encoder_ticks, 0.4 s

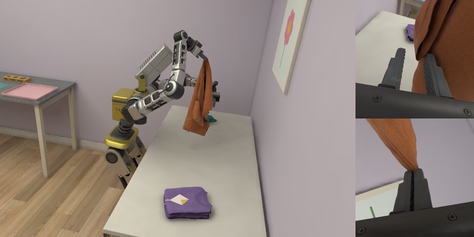R joints 125 9 -42 75 -99 100 -134, 400 27 1386, 62 55 -56, -54 82 20, 2. L joints 96 56 -88 99 -22 45 -66, 472 70 1091, 9 -97 -24, -100 -9 0, 28. Torso joints 334. Base. Camera 514 -1608 1735, -13 90 -41, 98 18 8
3466,2148,1567,2900,916,3191,527,2,3140,2680,1046,3179,1797,2559,1293,28,334,0,0,2048

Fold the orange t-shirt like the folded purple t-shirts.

3467,2148,1567,2900,916,3191,528,0,3137,2656,1044,3179,1788,2535,1301,28,334,0,0,2048
